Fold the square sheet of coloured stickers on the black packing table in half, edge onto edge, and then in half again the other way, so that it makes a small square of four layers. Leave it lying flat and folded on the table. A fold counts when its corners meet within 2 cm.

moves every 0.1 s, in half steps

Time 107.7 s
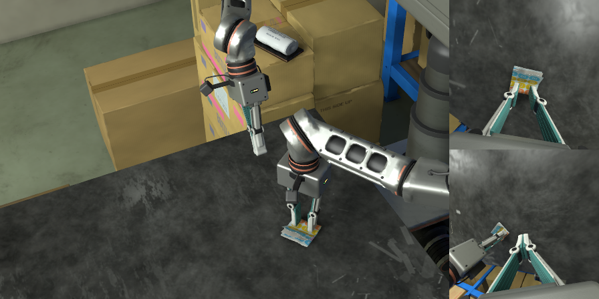C543 R497775543515593465462538585000e496712650 L520800509500600500414500552026e591731464

L500516500
L500518500
hold
L502518499
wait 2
L502508499
L502494499
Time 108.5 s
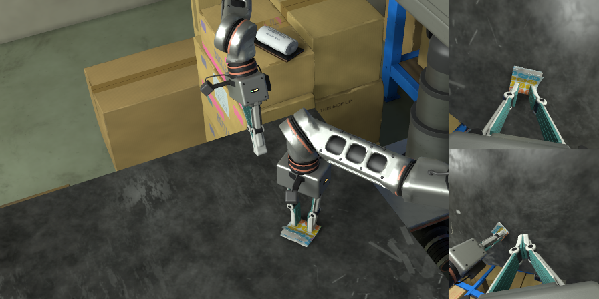C543 R497775543515593465462538585000e496712650 L520800509500600500414500552026e591731464

L502480499
L503464501
L504452503
L503450505
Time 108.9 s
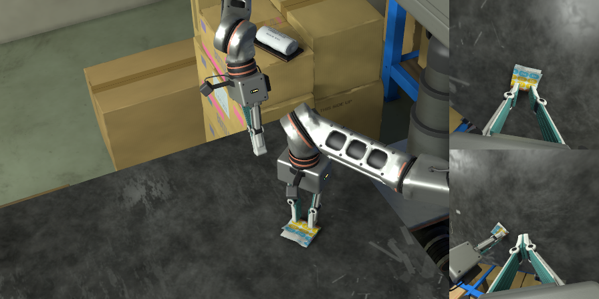C543 R497775543515593465462538585000e496712650 L520795509500600500414500552026e591728463

L502464504
hold
hold
hold
